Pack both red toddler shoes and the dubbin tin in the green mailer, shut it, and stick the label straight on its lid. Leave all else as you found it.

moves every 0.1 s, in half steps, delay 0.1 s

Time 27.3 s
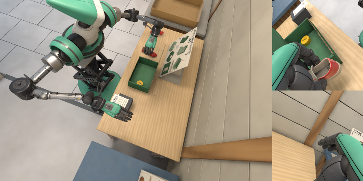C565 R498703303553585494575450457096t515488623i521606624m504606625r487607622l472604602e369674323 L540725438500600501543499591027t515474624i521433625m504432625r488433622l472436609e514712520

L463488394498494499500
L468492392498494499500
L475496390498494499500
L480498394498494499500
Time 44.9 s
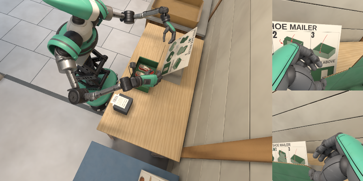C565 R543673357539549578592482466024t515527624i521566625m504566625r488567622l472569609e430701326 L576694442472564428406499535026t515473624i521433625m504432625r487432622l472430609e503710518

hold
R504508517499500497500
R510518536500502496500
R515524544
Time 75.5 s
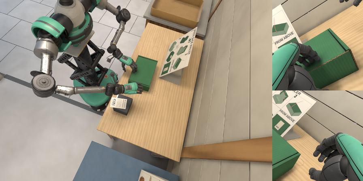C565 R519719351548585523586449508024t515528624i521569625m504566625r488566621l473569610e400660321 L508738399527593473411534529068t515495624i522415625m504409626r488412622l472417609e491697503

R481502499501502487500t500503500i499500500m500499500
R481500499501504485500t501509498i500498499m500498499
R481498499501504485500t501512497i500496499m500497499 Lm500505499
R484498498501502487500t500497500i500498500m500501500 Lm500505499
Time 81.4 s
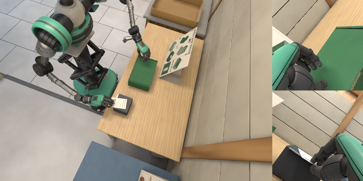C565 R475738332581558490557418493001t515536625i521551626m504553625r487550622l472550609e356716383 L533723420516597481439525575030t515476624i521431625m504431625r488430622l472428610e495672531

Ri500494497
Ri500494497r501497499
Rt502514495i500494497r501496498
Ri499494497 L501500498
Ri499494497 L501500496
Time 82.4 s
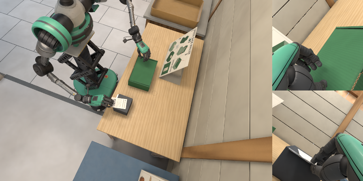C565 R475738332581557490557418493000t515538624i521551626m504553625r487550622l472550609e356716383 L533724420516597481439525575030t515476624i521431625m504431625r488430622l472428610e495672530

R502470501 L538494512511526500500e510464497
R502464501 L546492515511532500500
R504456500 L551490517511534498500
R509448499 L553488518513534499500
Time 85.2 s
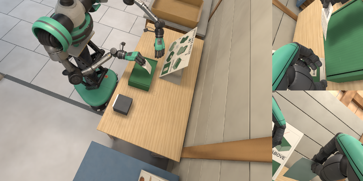C565 R533708403580555475552416481000t515540623i521550625m504553625r488546620l472550609e411723375 L560719429510599496497504600030t515476624i521431625m504431625r488430622l472428610e502664517

hold
hold
Rt503511497i499496498m500496498r500501501
hold
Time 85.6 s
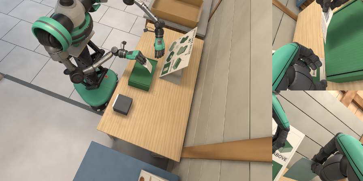C565 R533708403580555475551416481000t515540623i521550625m504553625r488546620l472550609e411723375 L560719429510599496497504600030t515476624i521431625m504431625r488430622l472428610e502664517

hold
hold
R498516499505504498500 L494504481
R496530499510508497500e498502506 L487508461
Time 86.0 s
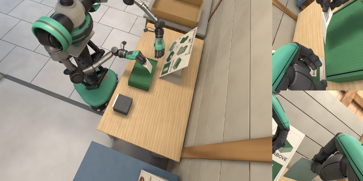C565 R533708403580555475551416480000t515540624i520550625m504553625r488548621l472550609e410724376 L560719428510599496497504600030t515476624i521431625m504431625r488430622l472428610e502664516

R496540500512510496500e503500497 L483512449e508498467
R496540499512510496500e503500499 L484510445e509496465
R491544501 L483510444
R488544504 L483508444
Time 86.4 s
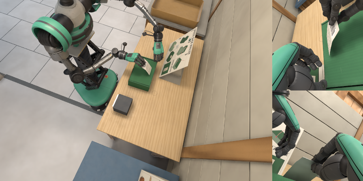C565 R532717403580555474547417470000t515540624i520550625m504553625r488548621l472550609e410724376 L556721418510599496497504600030t515476624i521431625m504431625r488430622l472428610e504664508

R483542506 L484510447500498500500
R481540506e477506510 L484510447
R481540506 L485510449
R481538506 L485508454
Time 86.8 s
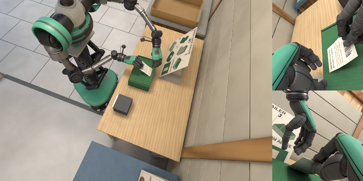C565 R529725404579555474547417470000t515540624i520550625m504553625r488548621l472550609e405725378 L553724406509599496496504600030t515476624i521431625m504431625r488430622l472428610e504665500

R480536507 L491506473
R481532506
R488520504
R495508502t503511496i500496498r500498499
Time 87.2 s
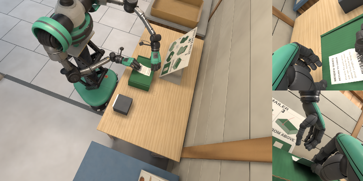C565 R525733405580555474547417470000t515540624i520550625m504553625r487549622l472550609e403725378 L552725402510599496496504600030t515476624i521431625m504431625r488430622l472428610e504665497

hold
hold
L492508493
Rm500497499r501496498 L483518487
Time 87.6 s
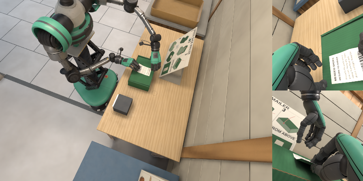C565 R525733405579555474548417470000t515539624i521550625m504553625r487549622l472550609e403725378 L552725402510599496496504600030t515476624i521431625m504431625r488430622l472428610e504665497

L479524483
L480522484
L487520489
L493518495e500500496
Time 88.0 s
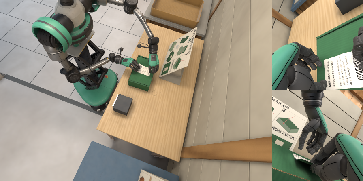C565 R525733405579555474548417470000t515539624i521550625m504553625r487548622l472550609e403725378 L548730398510599496496504600030t515476624i521431625m504431625r488430622l472428610e504668495

L496516499
L498512499
L500512500
L500512500
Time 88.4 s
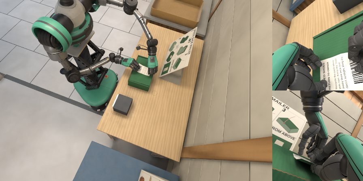C565 R525733405579555474548417470000t515539624i521550625m504553625r487548622l472550609e403725378 L547733398510599496496504600030t515476624i521431625m504431625r488430622l472428610e504668495

hold
hold
hold
Rt502509497i500498499m500499499 Lt500499501
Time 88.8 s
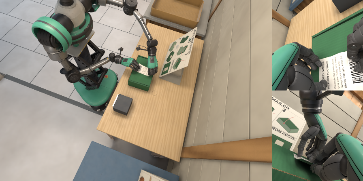C565 R525733405579555474548417470000t515539624i521550625m504552625r487548621l472550609e403725378 L547734398510599496496504600030t515476624i521431625m504431625r488430622l472428610e504668494

Rt501503499i500499500r500499500
Rt500499500i500501500m500501500r500501500l500501500
Rt500499500i500502500m500501500r500502500l500502500 L499506502
Rt500498500i500502501m500502501r500503500l500503500
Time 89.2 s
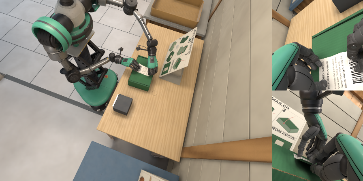C565 R525733405579555474548417470000t515538624i521550626m504553625r487548622l472550609e403725378 L547733398510599496496504600030t515476625i521431625m504431625r488430622l472428610e504668494

Rt500498500i500506502m500503500r500503500l500503500
Rt500495500i500509501m500506500r500507500l500505500
Rt500492500i500507499m500507500r501507499l500511500
Rt500492500i500506499r500508500l500509500
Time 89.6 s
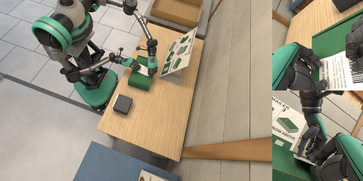C565 R525733405579555474548417470007t515534624i521555627m504557625r487554621l472555609e403725378 L547733398510599496496504600030t515475625i521431625m504431625r488430622l472428610e504668494

Ri500508499r500507500l500507500
Rt500495500i500504500
Lt500501500
hold
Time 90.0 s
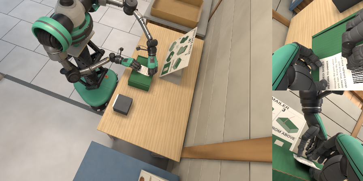C565 R525733405579555474547417470016t515530624i521562626m504561625r487562621l472564609e403725378 L547733398510599496496504600030t515475625i521431625m504431625r488430622l472428610e504668494

hold
hold
hold
R497500501
R486500503t500497501
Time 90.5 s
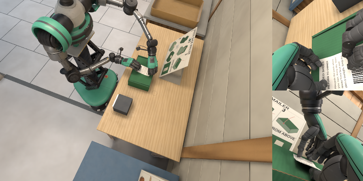C565 R525733405580555474547417470017t515529624i521561626m504561625r487562621l472564609e403725378 L547733398510599496496504600030t515475624i521431625m504431625r488430622l472428610e504668494

R473500509 Lt500501499
R465500513
R462498516 L500506500t500501500
R455500524t500499501 L504506500
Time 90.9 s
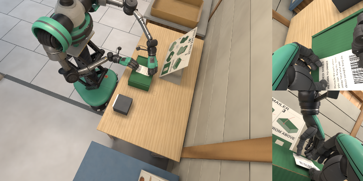C565 R519733407579555474548417470018t515528624i521561626m504561625r487562621l472564609e398726377 L547734398510599496496504600030t515476623i521431625m504431625r488430622l472428610e504668494

R448506530 L510506497t500499500i500501500m500501500
R452522531t500501500 L511508498t500494499i500504499m500502499
R466540523t500503500 L510510497t499492498
R487554512t500505499 L497510503t498500500i500498500m500499500
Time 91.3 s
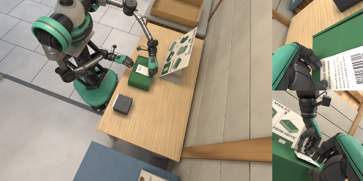C565 R509735413580555474547417470018t515528625i521561626m504561625r487562621l472564609e392726379 L548734397510599496496504600027t517475624i521434625m504432625r488430622l472428610e504669493

R504558501 L480510507t498502501
R517542496 L469508510t499504502
R519522494t500501500 L463508512t501505502
L460510515t503505502i501498501
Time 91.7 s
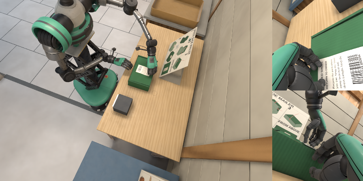C565 R510745413580555474547417470014t515532624i521561626m504561625r487562621l472564609e394726380 L545734398510599496496504600027t511473623i521431625m504431625r488430622l472428610e504668497

R505500498 L460510515t505505502i500500501
Ri500501500 L462510516e501490526
L463512514t508506502i500501500
L463512514t509506501
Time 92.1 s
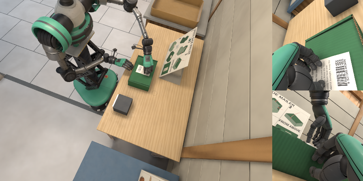C565 R511746413580555474547417470013t515532624i521560625m504561625r487562621l472564609e394727380 L537734401511599496496504600029t511474624i521430626m504431625r488430622l472428610e504666502

L461512513t509505501
Ri501502500 L460512515t509504500
L460512515
L463512514
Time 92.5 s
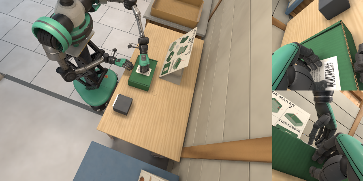C565 R511746413579555474548417470013t515532624i521560625m504561625r487562621l472564609e394727380 L530734403511599496496504600031t515476624i521431626m504431625r488430622l472428610e504664507

Ri500502500 L465510513t506503501
L478510509
Ri500502501 L490510505
hold
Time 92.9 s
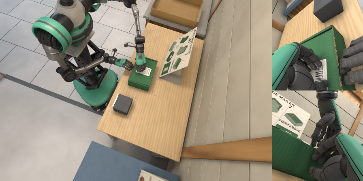C565 R511746413579555474548417470014t515532624i521561625m504561625r487562621l472564609e394727380 L525734405510599496496504600032t517477625i521431626m504431625r488430622l472428610e504664509

Ri500502501 Lt503502500
Lt502501500
hold
Lt501500501
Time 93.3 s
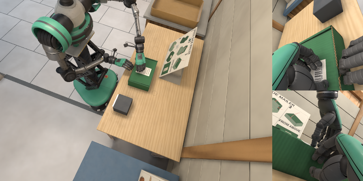C565 R511746413579555474548417470014t515532624i521561625m504561625r487562621l472564609e394727380 L525734405510599496496504600032t518477625i521431626m504431625r488430622l472428610e504664509

R501498498t500497500i499506501m500503500r500503500l500503500 L499506502t500504500i500496499m500496500r500497500l500497500
R493482491t500491500i499512500m500509500r500508500l500508500 L499490502t500510500i500490499m500491500r500491500l500491500e500488504
R484462481t500486500i499520500m500514500r500513500l500512500 L500470504t499513500m500491500r500491500l500491500
R478446468501500503500t500485500i500523499m500514500r500514500l501512500 L504448512498496499500t498508500i500494500
R478438455502498507500i500518499m500510500l501509500e471486457 L505444526499492502500t498501499
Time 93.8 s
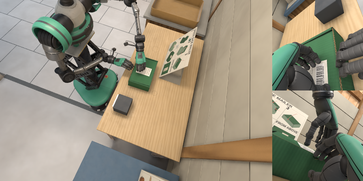C565 R508739409579556474548418470042t515520624i520580625m504575625r487575621l472576609e390726376 L525729406510599496496504600052t517488625i521421625m504421625r488421622l472419610e504661511

R488440436501496515500i501502500l500506500e476482446 L511450551499484502500
R501446417502496522500i501495501e483476438 L517460575499476502500t499498500
R507452408503494527500i500493501e491472433 L520468589499472502500
R509452409503494527500i500496500e500466425 L520470593500472504500
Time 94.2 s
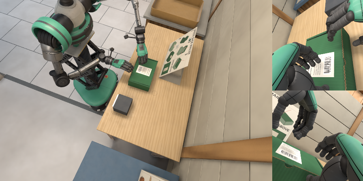C565 R507729396572565477558425470051t515514624i521582625m504580625r487579621l472581609e386723367 L527721417510599497483505598051t515486624i521421625m504421625r488421622l472418610e501657521

R509454409503494527500e508460422 L520474595500472504500
R509452407502494529500e516450418 L520470595501472503500
R509454407502494529500e518440417 L520472593501472503500
R508456411503494527500 L519474591500472504500
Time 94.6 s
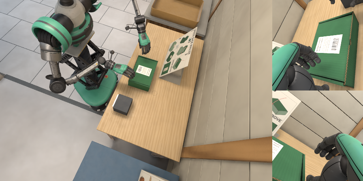C565 R508719374557580482575440473050t515514624i521579625m504580625r487579621l472582609e389711347 L532714440508600498461505592050t515486624i521421625m504421625r488421622l472418610e491654541

R506464427504494523500 L517478575501478503500
R505474448504496517500 L512484554501484503500
R502486471501498509500 L506490528
L503496510500496500500
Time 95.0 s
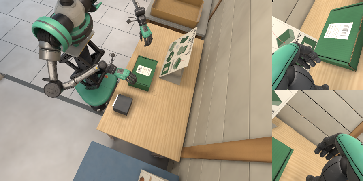C565 R509713363548586485582450474050t515514624i521579625m504580625r487579621l472582609e391702338 L534711451506600499450504586050t515486624i521421625m504421625r488421622l472418610e485653548

hold
hold
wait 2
R499502502
hold
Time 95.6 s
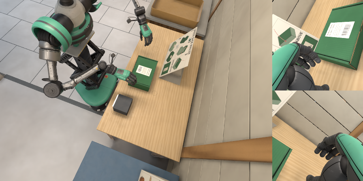C565 R509713363548587485583450474050t515514624i521579625m504580625r487579621l472582609e391701337 L534711452507600499449504586050t515486624i521421625m504421625r488421622l472418610e484653549

R499500502
hold
hold
hold
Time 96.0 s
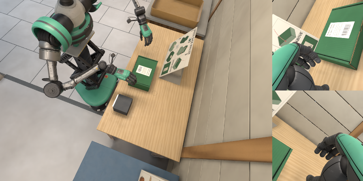C565 R509713363548587485583450474050t515514624i521579625m504580625r487579621l472582609e391702338 L534711452507600499449504586050t515486624i521421625m504421625r488421622l472418610e484653549

hold
hold
hold
hold
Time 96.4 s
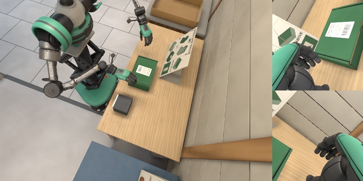C565 R509713363548587485583450474050t515514624i521579625m504580625r487579621l472582609e391702338 L534711452507600499449504586050t515486624i521421625m504421625r488421622l472418610e484653549

done
